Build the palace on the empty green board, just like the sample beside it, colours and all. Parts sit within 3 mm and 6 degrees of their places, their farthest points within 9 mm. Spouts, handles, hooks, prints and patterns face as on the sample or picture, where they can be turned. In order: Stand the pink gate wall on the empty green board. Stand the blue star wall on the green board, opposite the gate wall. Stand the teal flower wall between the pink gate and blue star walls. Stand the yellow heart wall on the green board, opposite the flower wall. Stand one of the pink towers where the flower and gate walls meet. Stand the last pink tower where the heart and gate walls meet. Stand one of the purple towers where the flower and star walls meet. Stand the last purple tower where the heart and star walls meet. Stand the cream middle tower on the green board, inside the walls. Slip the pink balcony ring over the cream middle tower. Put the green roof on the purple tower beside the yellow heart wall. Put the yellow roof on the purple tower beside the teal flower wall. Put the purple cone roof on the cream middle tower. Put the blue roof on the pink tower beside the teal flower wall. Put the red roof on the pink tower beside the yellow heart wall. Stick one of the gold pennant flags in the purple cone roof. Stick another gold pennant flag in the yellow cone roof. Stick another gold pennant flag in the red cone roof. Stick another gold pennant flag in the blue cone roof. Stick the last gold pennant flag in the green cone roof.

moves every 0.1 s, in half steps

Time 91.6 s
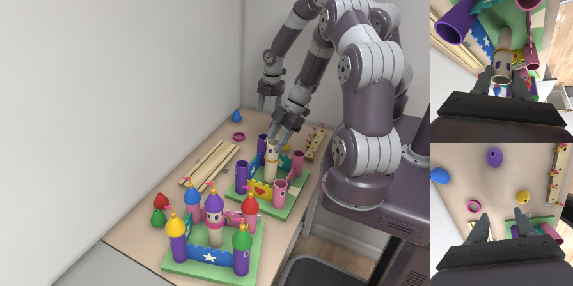C536 R549658516500600500588500453055e580544487 L541652450457587477547500411042e568545424

L501510497
L501510496
L501510496
L501510497
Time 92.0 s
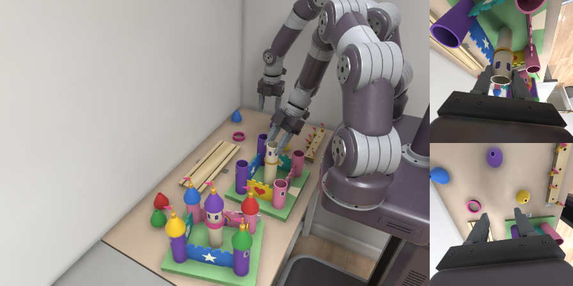C536 R549658516500600500588500453055e580544487 L541655450456587477546500411042e568546425

L499510498
L499510498
L501508496
hold
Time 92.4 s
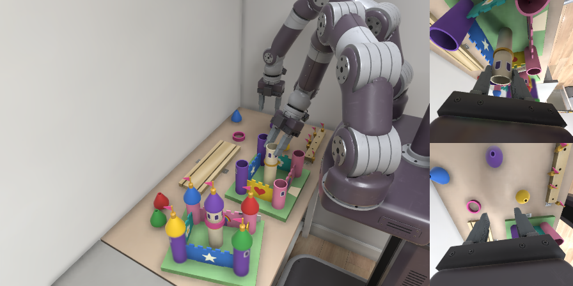C536 R549657516500600500588500453055e580544487 L541656450456587477547500411042e568548426

L501498497
hold
hold
hold
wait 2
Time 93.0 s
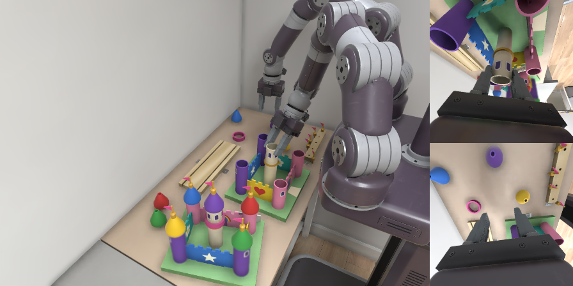C536 R549658516500600500588500453055e580544487 L541656450457587477547499411042e568548426

L501498497500500500513
hold
hold
hold
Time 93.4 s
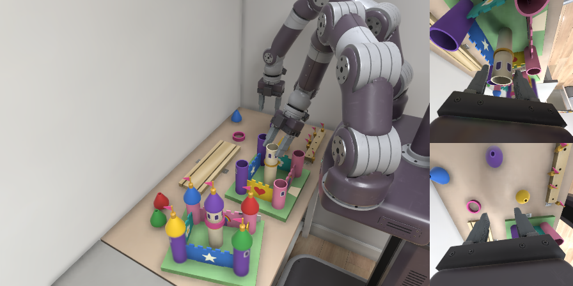C536 R549658516500600500588500453055e580544487 L541656450457587477547499411055e568548426

R496504499500502500514 L501488497
R482516504500504500500 L501466497
R465532508500508500500 L493450498
R449546513500512500500 L482446502502498499500
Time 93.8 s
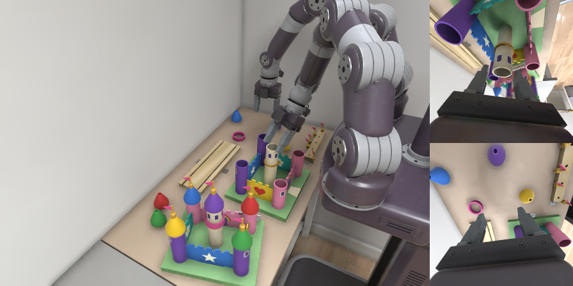C536 R545662517500600499587499450069e576548489 L541650450457587477546500411055e568544423

R440558516501514502500 L462456507503494497509
R437564519503514501500 L439474508502490493500
R435564520503514501500 L419494511504488492500
R436564517501514502500 L406512509508488491500
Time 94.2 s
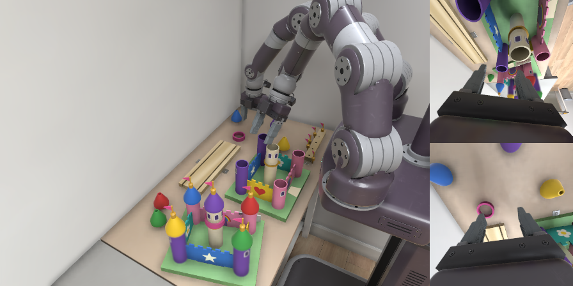C536 R532675522501600500581499441069e566564493 L528644453462590476552499415064e559541421

R442562515501512502500 L400524504508488491500
R451556512501512502500 L398530499508490491500
R465546510 L400532492509490490500
R479534505503504501500 L403532487511492490500
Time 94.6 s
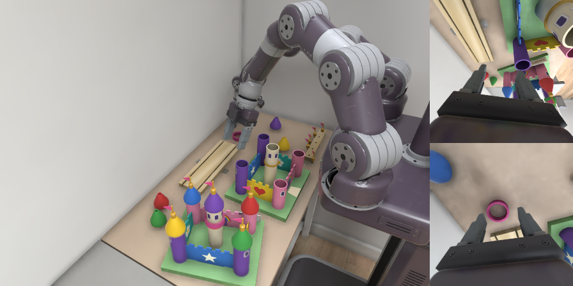C536 R522688525501600499576499435069e560580495 L506651453472593478559499419064e544547422

R490520501503504501500 L402534478509492490500
R497508499501502502500 L403534470509492490500
L406534464511494490500
L409536457511494490500
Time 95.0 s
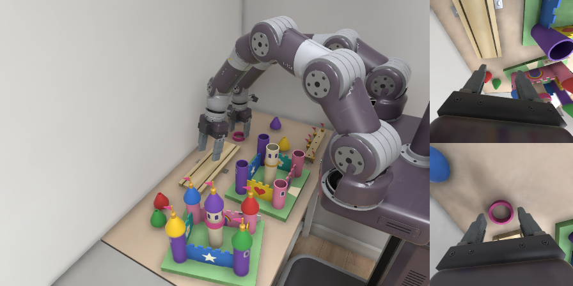C536 R520691525500600500575500434069e559583496 L485658448481597484564499423064e528554418

L413536449509492490500
L417534444510492492500
L422534438510492492500
L428536430510492492500
